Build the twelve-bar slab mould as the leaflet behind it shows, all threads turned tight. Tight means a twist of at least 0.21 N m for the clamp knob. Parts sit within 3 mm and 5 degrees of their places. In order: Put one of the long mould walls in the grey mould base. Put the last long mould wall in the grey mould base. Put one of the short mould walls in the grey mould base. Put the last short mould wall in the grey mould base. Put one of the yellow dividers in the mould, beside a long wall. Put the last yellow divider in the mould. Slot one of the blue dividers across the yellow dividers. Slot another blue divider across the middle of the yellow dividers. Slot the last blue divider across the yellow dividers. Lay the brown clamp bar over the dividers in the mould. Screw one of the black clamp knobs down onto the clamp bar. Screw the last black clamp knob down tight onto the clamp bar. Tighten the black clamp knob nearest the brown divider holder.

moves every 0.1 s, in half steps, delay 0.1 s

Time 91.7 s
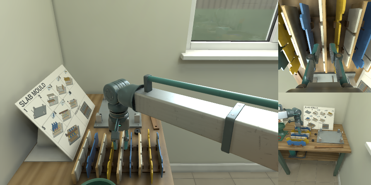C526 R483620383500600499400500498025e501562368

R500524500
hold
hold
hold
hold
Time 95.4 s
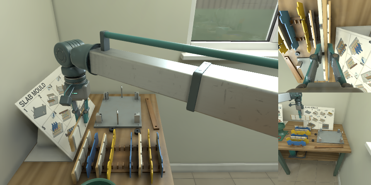C526 R451588384500600500400500498012e472532372

B571502500
R498500500 B572501500
B573501499
B572502499
B571502499
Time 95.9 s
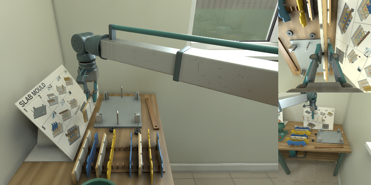C526 R451588422500600500400500499012e472532409

B568502500
B563502500
B557501500
B551501500
B545501500
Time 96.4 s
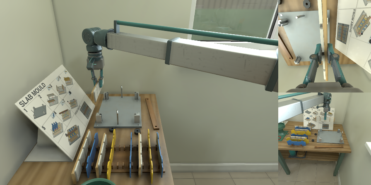C526 R450588456500600500400500499012e471532443

B537501499
B528501499
B518500500
B509500500
hold
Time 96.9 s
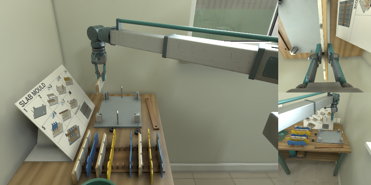C526 R450588474500600500400500499012e471532461

hold
hold
hold
hold
hold
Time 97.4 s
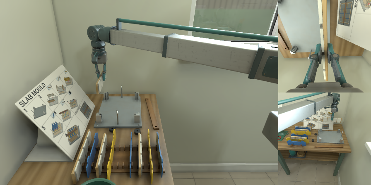C526 R450588475500600500400500499012e471532462

hold
R500518498
R499538496
R499562494
R499574492
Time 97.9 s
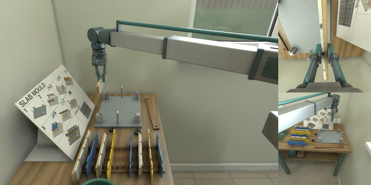C526 R450592474500600500400500499012e471534462

R499580492500498500500
R496580490
R497572492
R497558494
R499536496
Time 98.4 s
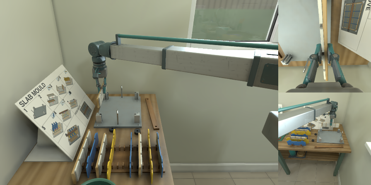C526 R449608473500600500400500498012e470549460

hold
hold
hold
hold
R500508502500500500506
R501516504
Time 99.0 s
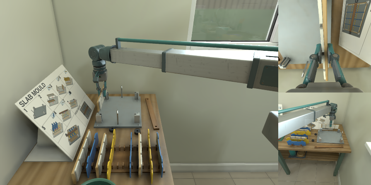C526 R449611472500600500400500498012e470553460

R499524504
R498528502
R500536500
R500544498
R500550500
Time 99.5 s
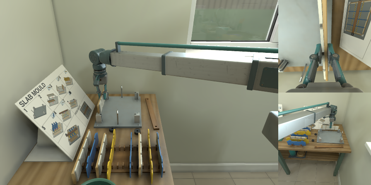C526 R449617473500600500400500498013e470557460

R500550500
R500542500
R502530500
hold
R500506500
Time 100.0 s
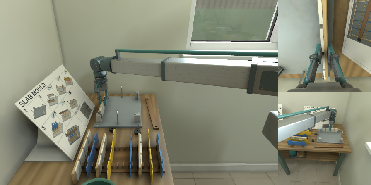C526 R449626473500600500400500498013e470566460

hold
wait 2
R500502500500500500512
hold
hold
R500500500
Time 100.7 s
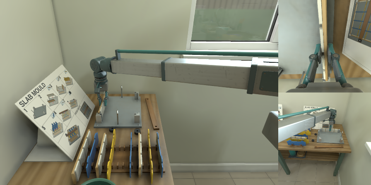C526 R449626473500600500400500498018e470566460

R500496500
R500478500
R500454500
R500424498
R501402494
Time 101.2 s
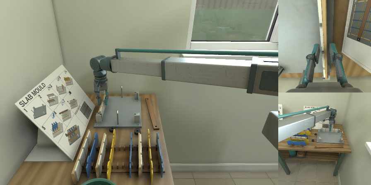C526 R449623473500600500400500498025e470564460

R499402472
R499416443
R497446409
R495472383
R496492361
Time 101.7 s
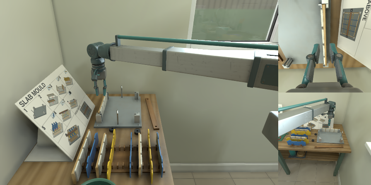C526 R449607467500600500400500498025e470548453

R493500347
R494500339
R494500337
R496500337
R494500337
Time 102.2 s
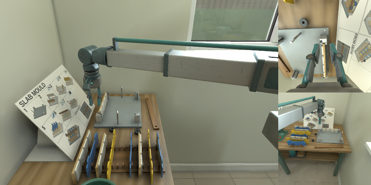C526 R448604434500600500400500498025e471547425

R494500339
R494500339
R495500347
R495504359
R497522383
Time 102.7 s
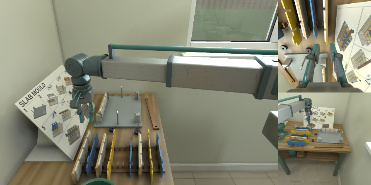C526 R447604401500600500400500498025e471547395

R497542407
R499554443
R499552472
R499536492
R500520498
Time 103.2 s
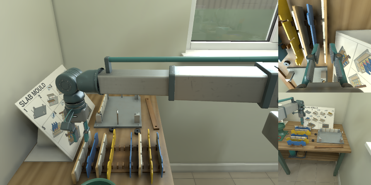C526 R446612383500600500400500498025e471553379

hold
hold
hold
R498516500
R498534500
R498552500
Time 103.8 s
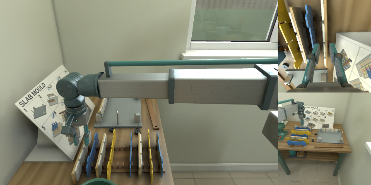C526 R446615383500600500400500498025e471556379

R498560500
R498554500
R498542500502500500475
R500526500
hold
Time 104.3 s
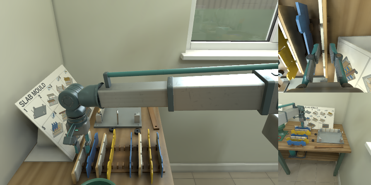C526 R446625383500600500400500498025e470565379

hold
R500500500
hold
R500496500
R500478500
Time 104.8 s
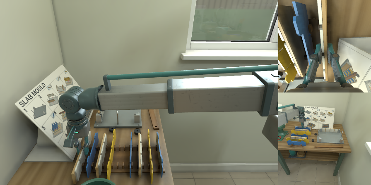C526 R446627383500600500400500498012e470567378

R500454500
R500418500
R500392502
R503376506500506500500
R509380515500514500500
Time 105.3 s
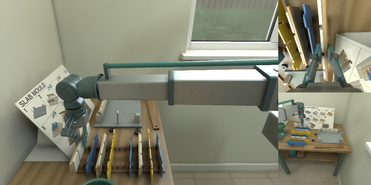C526 R446614383500600500400500498012e470557378

R520406535500536500500
R534438559498558500500
R546468582498580500500
R554486597500594500500
R560496604500602500500
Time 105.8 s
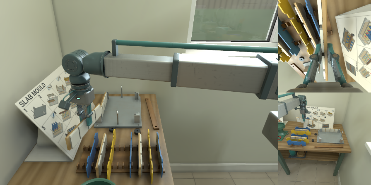C526 R451598393500600500406500533012e475541386

R562500607502606500500
R562500609500610500500
R562500609500610500500
R562500609500610500500
R562500609500610500500
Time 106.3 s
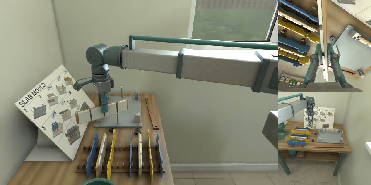C526 R463598413500600500449500586012e487541405

R563500611502610498500
R563500611500610498500
R562500609500610498500
R562500609500610500500
R562500609502610500500
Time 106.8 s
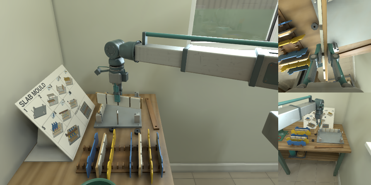C526 R476598436500600499525501597012e498541426

R562500609502610500500
R562498609502610500500
R562500607500608500500
R557502600500600500500
R551510589500588500500
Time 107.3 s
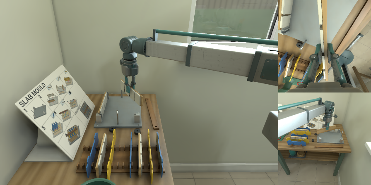C526 R490598461500600500590500543012e509541445

R540534569500568500500
R528558550502550498500
R515568528500530498500
R506562513
R502540502500504500500
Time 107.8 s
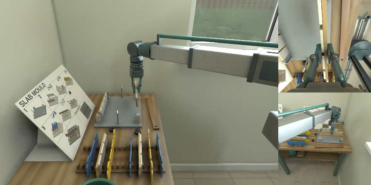C526 R497607474501600500600499503012e516548458

hold
hold
R500500500
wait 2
R500508500501500504506
R498518498501500506500
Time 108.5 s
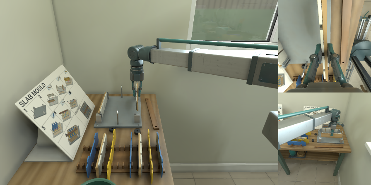C526 R497611474500600500600500502012e516552458

R500526498
R500528500
R500534500
R500544500
R500552500
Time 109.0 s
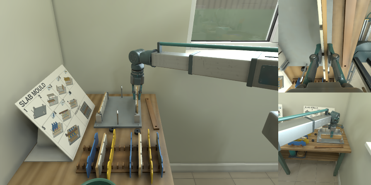C526 R497617474498600500600502502013e517557458

R500552500
R500542500
R500530500
hold
R500506500
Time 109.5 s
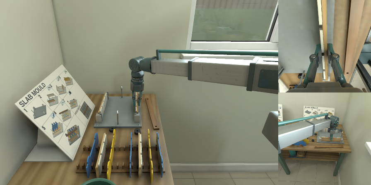C526 R497626473498600500600502502013e517565458

R500502500
hold
hold
R500502500500500500512
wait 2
R500500500
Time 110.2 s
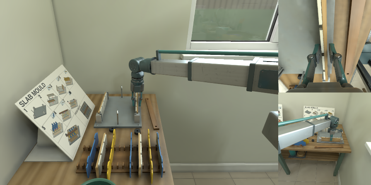C526 R497626473498600500600502502025e517566458

R500488500
R500466500
R500436500500500498500
R500406498
R501398482499500496500
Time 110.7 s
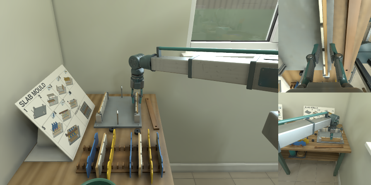C526 R497620474498600500600502502025e517562458

R502406453
R505434416
R507464383500500498500
R507484359
R509496343
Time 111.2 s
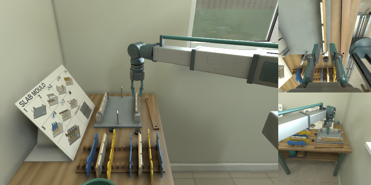C526 R497605462500600500600500502025e518547448

R509500334
R509500330
R509500330
R509500330
R509500334
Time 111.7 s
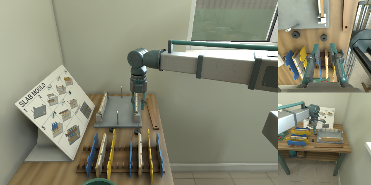C526 R499604425500600500600500502025e521547417

R509500343
R507510359
R507530383
R505548418
R503556455
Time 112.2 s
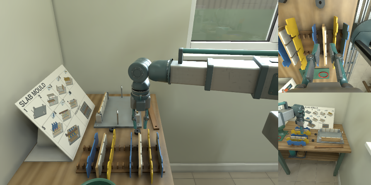C526 R501607395500600500600500502025e525548389

R501548482
hold
R500512500
hold
hold
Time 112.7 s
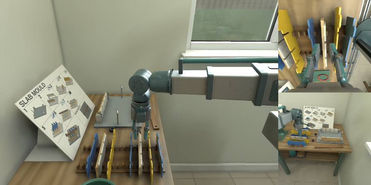C526 R501614391500600500600500502025e525555384

hold
R498518500
R498536498
R498554498
R498558498
R498554500
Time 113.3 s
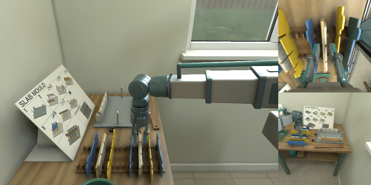C526 R501620391500600500600500502025e525559384

R498542500502500500475
R500526500
R500512500
hold
hold
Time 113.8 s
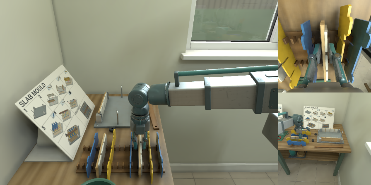C526 R501627391500600500600500502019e524566384

hold
R500498500
R500478500
R500452500
R500416500
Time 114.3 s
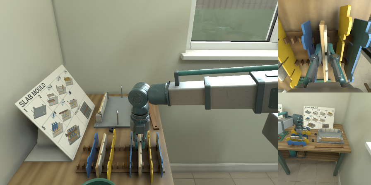C526 R501626391500600501600500502012e524565384

R498390500
R495376507500496500500
R490380516500488500500
R474408541498466500500
R456440566498442500500
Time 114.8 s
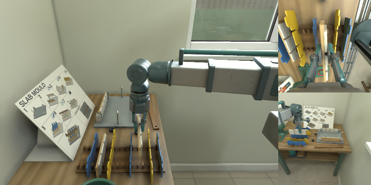C526 R500603392500600501600500506012e524547385

R437470595500418500500
R425488612500404500500
R419498623500394500500
R415500627500390500500
R415502627500388500500
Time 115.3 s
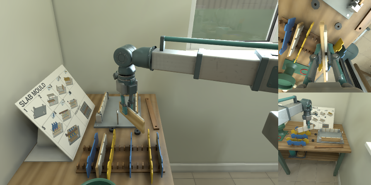C526 R488598410500600500583500556012e511541402

R415502627500390500500
R422504618500396500500
R430510607500408500500
R446534580500428502500
R463558557500448502500
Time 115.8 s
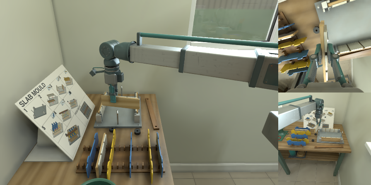C526 R471598436501600499521501598012e493541425

R481568530
R492562513502486500500
R499540504
R500520500
hold
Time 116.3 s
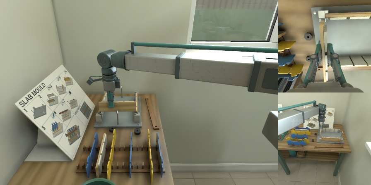C526 R466610443500600500497500600012e488552432

hold
hold
R500508500500502500506
R500516500
R500524500
R500528500
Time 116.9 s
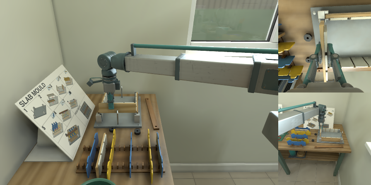C526 R466613443500600500498500600012e488553432

R500536500
R500544500
R500550500
R502554500
R504544499
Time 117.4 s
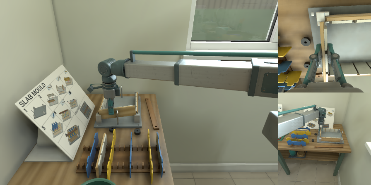C526 R465620443500600500498500600013e488560432

R500536500
R500528500
R500520500498500500507
R500516500498500500506
hold
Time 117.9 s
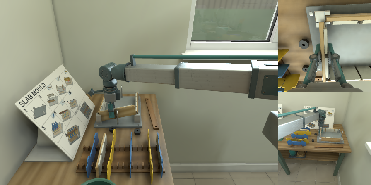C526 R466625443500600500498500600013e488565432

hold
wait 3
R500508500500500500490
hold
hold
hold
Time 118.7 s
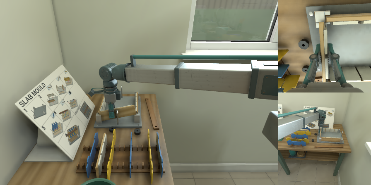C526 R466625443500600500498500600013e488565432

R500504500
R500498500501500504500
R500492500499500508500
R500486500500500512500
R500480500500500512500
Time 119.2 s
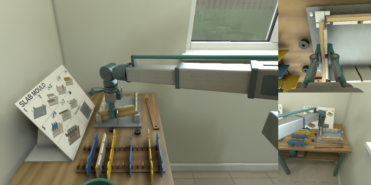C526 R466625443498600500498500600012e489565432

R500478500500500510500
R500478500500500510500
R500478500500500512500
R502478500500500512500
R502478500500500512500
